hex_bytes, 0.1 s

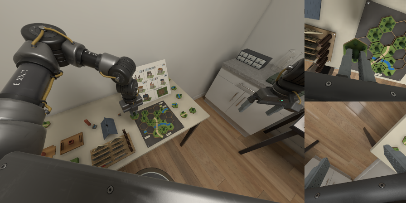R 484 394 272, 0 100 0, -99 0 16, 110. L -108 502 331, 0 100 0, 85 1 53, 14. Base. Head 9 50. Camera 673, 0 77 64, 100 0 0

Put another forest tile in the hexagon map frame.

8008008008008008000007C48728E87FA7F78B0FFF800800800800800
